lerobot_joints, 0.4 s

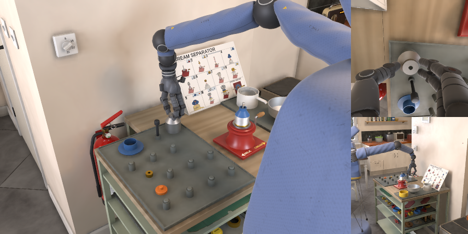R joints 103 1 -125 60 -69 31 -42, 931 38 97, -9 -2 -100, -98 -20 9, 44, tips 0 -34 177, 15 32 178, -15 32 178. Torso joints 663. Base. Camera -289 521 849, 80 -33 -51, -39 -92 -3
{"j1.pos": 102.5, "j2.pos": 0.7, "j3.pos": -125.1, "j4.pos": 59.7, "j5.pos": -68.9, "j6.pos": 31.3, "j7.pos": -42.2, "grip.pos": 29, "thumb_x.pos": 0.0, "thumb_y.pos": -34.2, "thumb_z.pos": 176.5, "index_x.pos": 15.2, "index_y.pos": 31.8, "index_z.pos": 177.7, "middle_x.pos": -15.2, "middle_y.pos": 32.3, "middle_z.pos": 177.8, "t1.pos": 663.0, "forward.pos": 0.0, "left.pos": 0.0, "turn_left.pos": 0.0}

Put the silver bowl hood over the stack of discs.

{"j1.pos": 102.5, "j2.pos": 0.7, "j3.pos": -125.0, "j4.pos": 59.7, "j5.pos": -68.8, "j6.pos": 31.3, "j7.pos": -42.2, "grip.pos": 21, "thumb_x.pos": 0.0, "thumb_y.pos": -27.7, "thumb_z.pos": 176.6, "index_x.pos": 15.2, "index_y.pos": 26.6, "index_z.pos": 177.7, "middle_x.pos": -15.2, "middle_y.pos": 26.2, "middle_z.pos": 177.8, "t1.pos": 663.0, "forward.pos": 0.0, "left.pos": 0.0, "turn_left.pos": 0.0}
